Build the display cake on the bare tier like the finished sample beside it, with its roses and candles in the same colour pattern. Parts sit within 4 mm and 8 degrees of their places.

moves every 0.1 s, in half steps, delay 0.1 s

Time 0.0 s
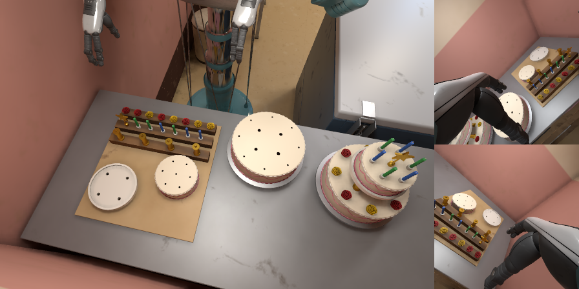C563 R416639402500600500473500404096t515488623i521606624m504606625e418633483 L513627393500600500527500596096t515512623i521394624m504394625e585612422

hold
B501504501
B502514502
B504527504
B505539506
B506549508
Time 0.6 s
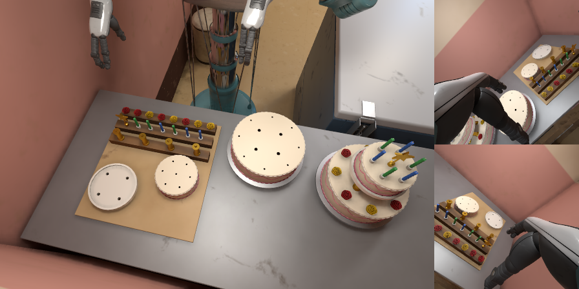C563 R427639396500600500474500404096t515488623i521606624m504606625e428633478 L524627389500600500526500596096t515512623i521394624m504394625e596612418

B507555509
B508559509
B509559509
B508556508
B507549508
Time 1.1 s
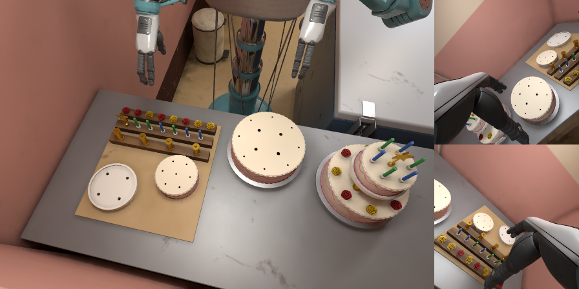C563 R461639381500600500477500403096t515488623i521606624m504606625e458633462 L558627377500600500523500597096t515512623i521394624m504394625e628612409

B505540507
B504529505
B502517502
hold
hold
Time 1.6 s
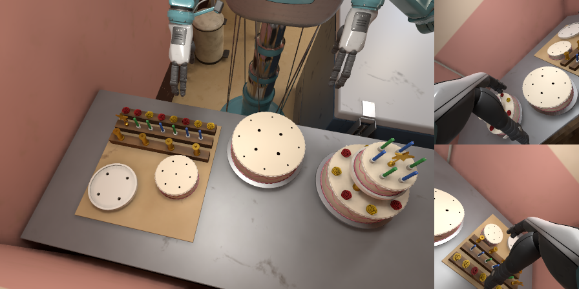C563 R476638375500600500478500402096t515488623i521606624m504606625e472633456 L573627372500600500522500598096t515512623i521394624m504394625e643612405

B500500500
Li499500500m500504500
Li498500500m500524497
Li496500500m501551480
Li495500500m502555456
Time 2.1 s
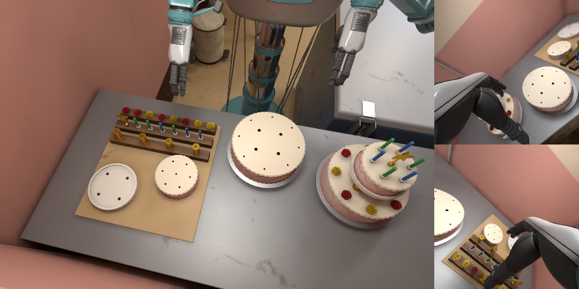C563 R476639375500600500479500402096t515488623i521606624m504606625e472633456 L573627372500600500521500598090t515512623i519394624m505420621e643612405

Lm501535456
Lm501513473
hold
Lm501501495
hold
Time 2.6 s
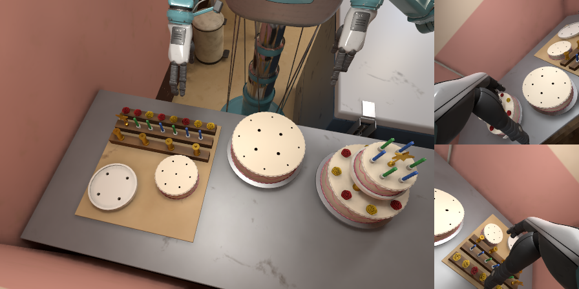C563 R476639375500600500479500402096t515488623i521606624m504606625e472633456 L573627372500600500522500598071t515512623i515396624m506456578e643612405

Ri499500500m500496500
Ri497500500m500476497 Lm500500499
Ri496500500m501449480
Ri495500500m502445456
Rm502465456
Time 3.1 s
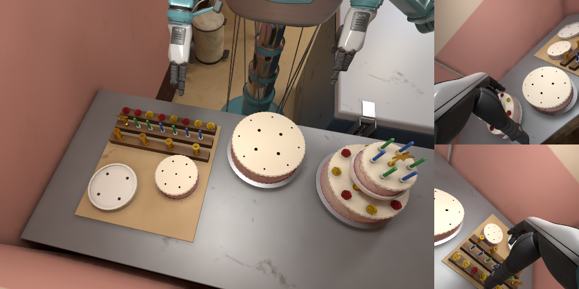C563 R476639375500600500479500402078t515488623i517605624m505556606e472633456 L573627372500600500522500598071t515512623i515396624m506456575e643612405

Rm501487473
hold
Rm500499495
hold
hold
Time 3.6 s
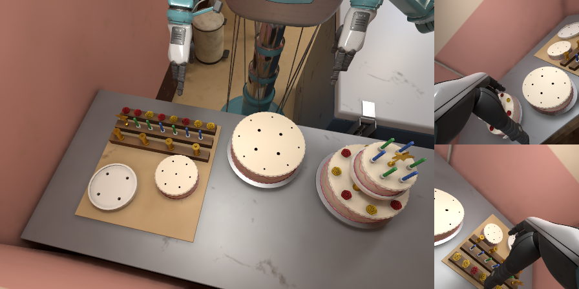C563 R475639375500600500479500402072t515488623i515605624m506544577e472633456 L573627372500600500522500598071t515512623i515396624m506456575e643612405

R500498500500496500500t500502501i500494502 L502498496498502502500
R498496500500490500500t500507502i500487502 L507494488494506504500
R494492500500480500500t500512501i500484501 L514488479489512507500
R492490501500472500500t500512501i500488500 L520482471485516511500
R492488501500466500500t500510500i500491500 L525478464483518515500
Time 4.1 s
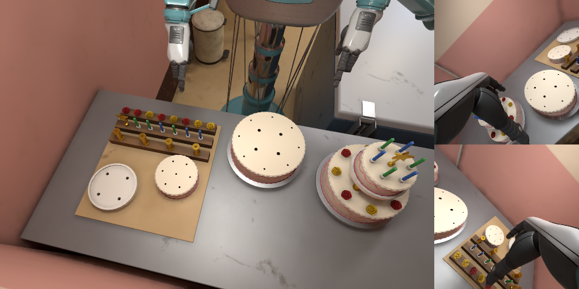C563 R474637375500600500492500400054t515497624i515589625m506544575e469632456 L575624368495600493529508595071t515512623i515396624m506456575e650609408

R492486501500464500500i500489500 L527476458479520515500
R490486501500464500500i500489500 L529476454479522515500
R488486501500462500500t500502498i500489500 L527476454479524517500
R490484501500462500500t500507499i500495500 L527476456477524516500
R490486501500462500500t500510500i500497500 L527476458477522516500
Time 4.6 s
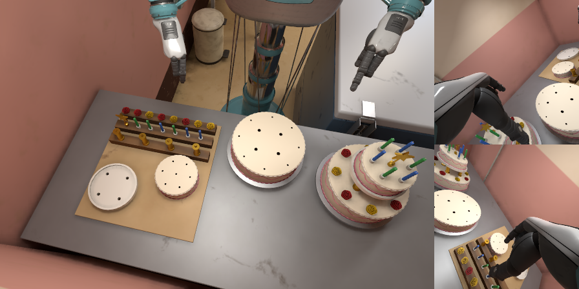C563 R472633375500600500526500403038t515506624i515575626m506544575e460628455 L582618356478595477545530584071t515512623i515396624m506456575e667599418

R490486501500462500500t500511500 L525476460481520515500
R490486501500462498500t500501500i500498500 L521480463483518513500
R490486501500462498500t501508499i501489498m500500498 L516486473487514511500
R490486501500464500500t500501500i500499500m500500499 L509490485491508507500
R490486501500466500500t500505500 L505494492
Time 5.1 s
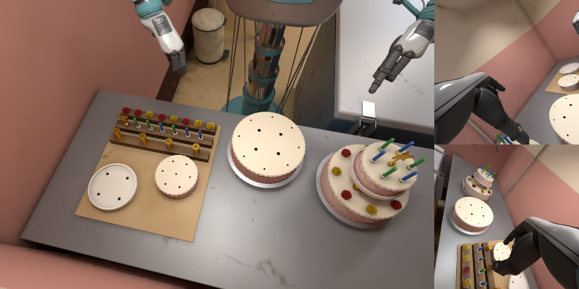C563 R469630376500600499558500418024t516517624i516568625m506544573e453622452 L586613347465588469552546572071t515512623i515396624m506456575e674591423

R492488501502468500500t499503500m500500501
R494492502502478500500e476480492
R496494500500486500500t500502500e478482500
hold
hold
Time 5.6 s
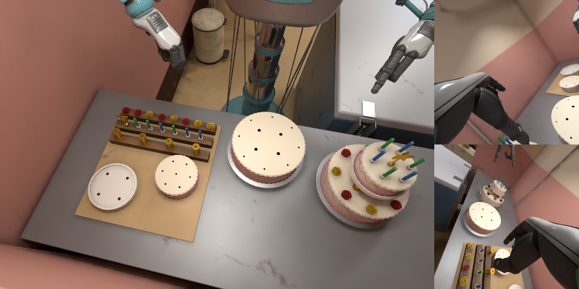C563 R468627376500600500572500430023t515520624i516573626m506544574e449617450 L587613347465588468552547572071t515512623i515396624m506456575e674591423

hold
hold
R500502500
R500506500e492502501 L500506500e500506500
R500516500e486508505 L500516500e500516500
R500528500e484518505 L500528500e500528500
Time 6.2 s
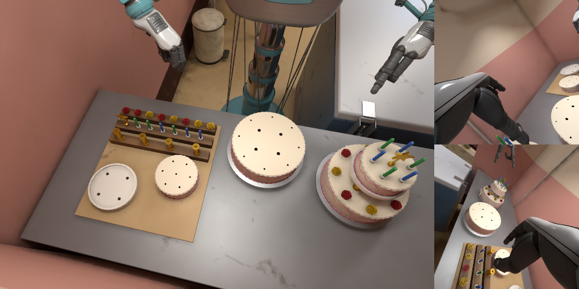C563 R468629376500600500571500430023t515520624i516573626m506544574e447618450 L587614347465588468552547572071t515512623i515396624m506456575e674592423

R500538500e484528505 L498538500e500536500
R500546500e485534507 L500548500e500544500
R500552500e487536507 L500552500e500546502
R500548500e490536505 L500546500e500544500
R500542500e490536501 L500542500e500540498
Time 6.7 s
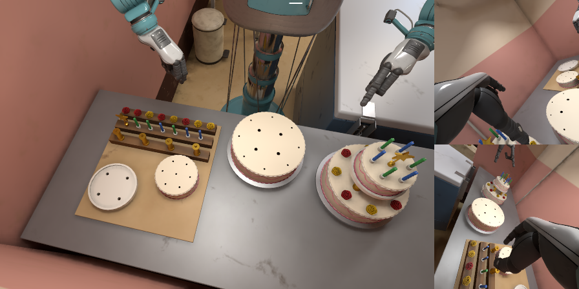C563 R468641376500600500571500430023t515520624i516573626m506544574e444627452 L586627347465588468552547572071t515512623i515396624m506456575e674603423

R500540500e490536499 L500542500e502540498
R500542500e490538499 L500542500e502542498
R500542500e490540499 L500542500e500542498
R500544500e492540499 L500544500e500542498
R500544500e492538501 L500546500e500542498
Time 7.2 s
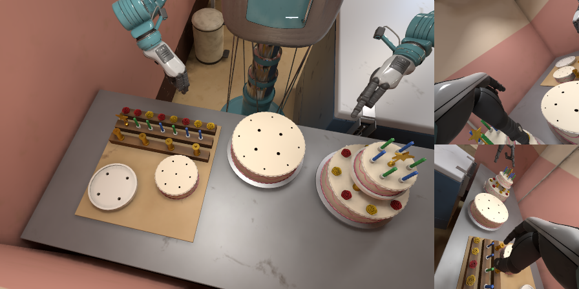C563 R468653376500600500571500430023t515520624i516573626m506544574e441638452 L587638347465588468552547572071t515512623i515396624m506456575e674614423

R500542500e490536499 L500542500e502540498
R500542500e490538499 L500540500e502538496
R500542500e490538499 L500540498e502540496
R500544500e490538499 L500544500e502540498
R500542500e490538499 L500542500e502538498
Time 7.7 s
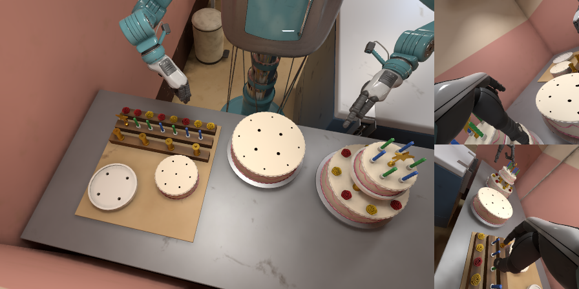C563 R468664376500600500571500430023t515520624i516573626m506544574e438648453 L586650347465588468552547572071t515512623i515396624m506456575e675625422

R500542500e490538499 L500544500e502540498
R500542500e488536499 L500542500e502540498
R500542500e488536499 L500542500e502538496
R500538500e486534499 L500538500e504534496
R500530500e484530497 L500530500e504530494
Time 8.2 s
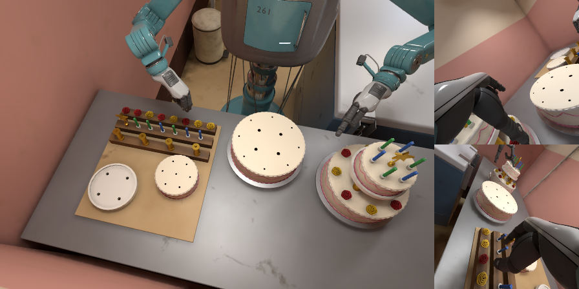C563 R468675376500600500571500430023t515520624i516573626m506544574e435658453 L586661347465588468552547572071t515512623i515396624m506456575e675635421

R500518500e484518497 L500518502e504522496
Re488502501
hold
R500502502
hold
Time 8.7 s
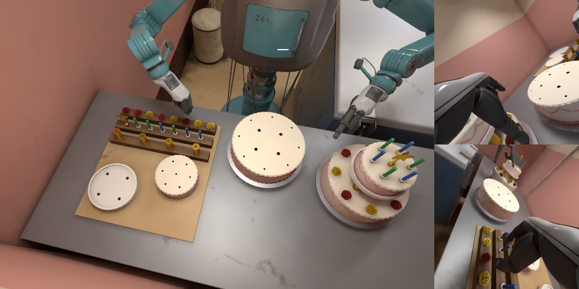C563 R468677376500600500571500430023t515520624i516573626m506544574e433659453 L587663347465588468552547572071t515512623i515396624m506456575e676638421

hold
R500512500
R500526500
R502550498
R502568496
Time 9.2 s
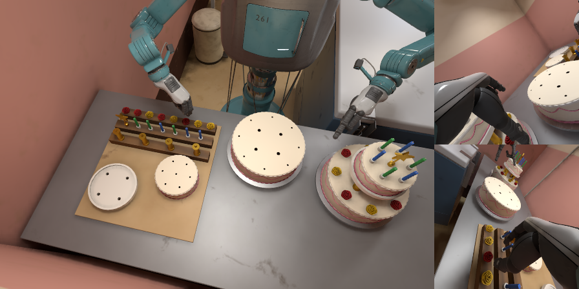C563 R468683376500600500571500430023t515520624i516573626m506544574e434661455 L586663347465588468552547572071t515512623i515396624m506456575e676638421

R502572498500498500500
R502564500t500502500i500496500
R502548500t500508500i500491500
R500530500t500512500i500487500
R500514500t500511500i500491500
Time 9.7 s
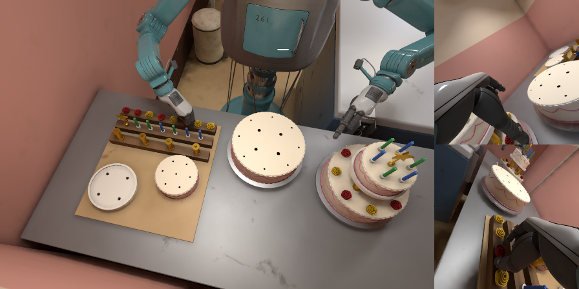C563 R469698375500600500572500431013t515526624i515566626m506544574e437666458 L586663347465588468552547572071t515512623i515396624m506456575e676638421

Rt500502500i500497499
Rt501504498i501493497m500500499
Rt501509497i502488496m500500497
Rt501512496i502486495
R500500502i502487496m500500497
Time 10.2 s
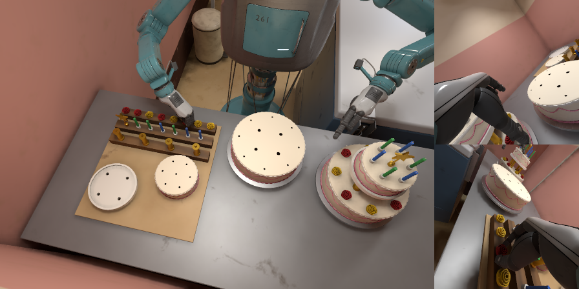C563 R469698375500600500572500431012t515527624i516564625m506544572e437666458 L587663347465588468552547572071t515512623i515396624m506456575e676638421

R500490502t501513497i502486496m500500497
R500476502m500500497
R498452500m500500497
R500434500
R500414500m500500497
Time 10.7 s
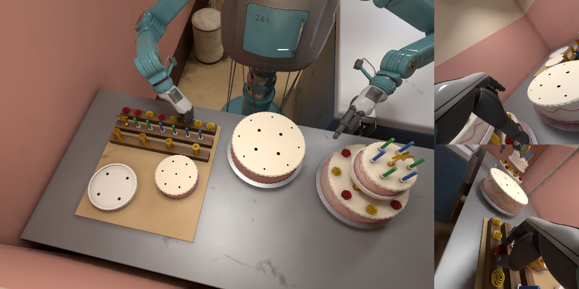C563 R469689375500600500572500431012t515527624i516563625m506544568e435663456 L586663347465588468552547572071t515512623i515396624m506456575e676638421

R506404498
R522408496
R545424493i502487496m500500497
R573450487e526500440
R593474483
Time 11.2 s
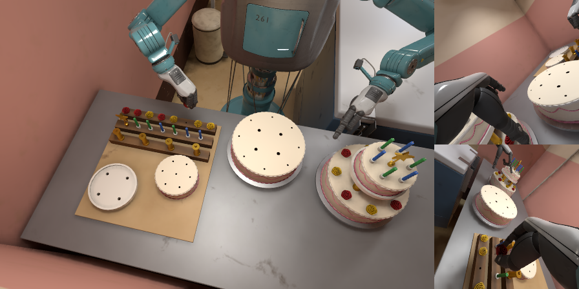C563 R478668374500600500572500431012t515527624i516564625m506544564e435658444 L586663347465588468552547572071t515512623i515396624m506456575e676638421

R604490481
R606496481
R605500483
R605500483
R604500481
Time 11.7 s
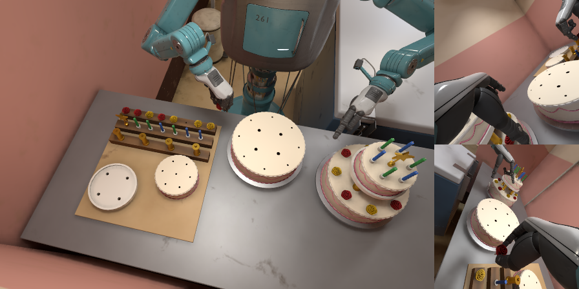C563 R506667369500600500572501431012t515527624i516564625m506544563e449660428 L586663347465588468552546572071t515512623i515396624m506456575e676638421

R604500481
R606500481
R606500481
R605500483e559480454
R605500483e545462453
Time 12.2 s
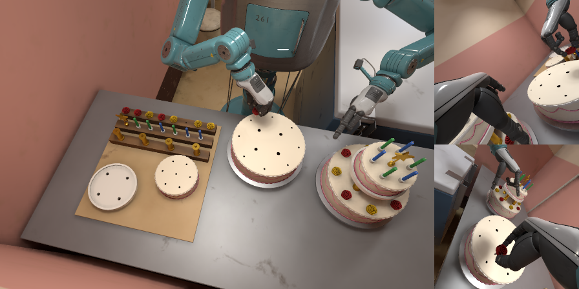C563 R534667364500600501572501431012t515527624i516564625m506544563e467658414 L587663347465588468552546572071t515512623i515396624m506456575e676638421

R602500481498502500500t502513496m500501499e553464458
R597502483
R583510486
R563518490
R534524494
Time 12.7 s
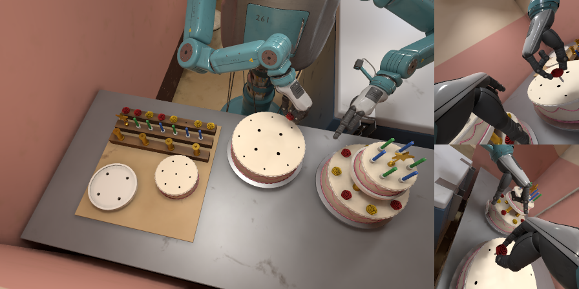C563 R557669360499600500571501430012t515527624i516564625m506545562e483653407 L587663347465588468552547572071t515512623i515396624m506456575e676638421

R512526497
R502518500
hold
hold
hold
R498504496
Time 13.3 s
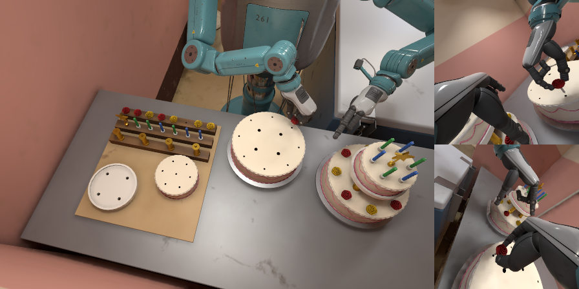C563 R559672360500600500571500430012t515527624i516564625m506545562e483654408 L586663347465588468552547572071t515512623i515396624m506456575e676638421

R498510494
R498516496
R498520498
R500524500
R500526500
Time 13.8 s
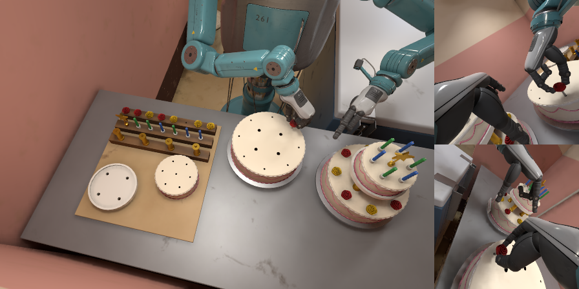C563 R558677359500600500571500430012t515527624i516564625m506545562e483656409 L586663347465588468552547572071t515512623i515396624m506456575e676638421

R500526500
R500522500
R500512500t503513497
hold
hold
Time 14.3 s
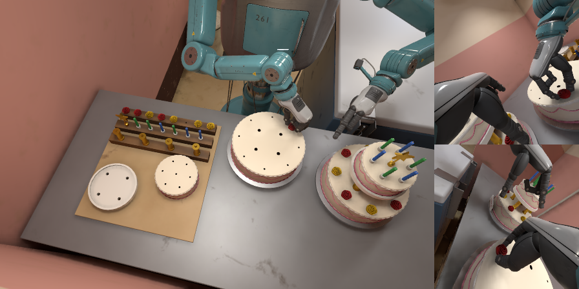C563 R558681359500600500571500430012t516527624i516563625m506545562e483658410 L586663347465588468552547572071t515512623i515396624m506456575e676638421

Rt500507499i500494499
Rt499500500i500500501
Rt499499500i500501500
Rt499499500i500502500
R498490500t500498499
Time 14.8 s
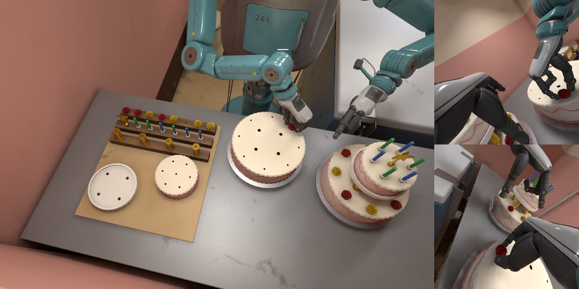C563 R558681359500600500571500430015t516525624i516565626m506545562e483658410 L586663347465588468552547572071t515512623i515396624m506456575e676638421

R494476502t500498500i500503500
R476464504t500494500i500508500m500499504
R453462507t500496500m500498507
R423478513m500499509
R401498517
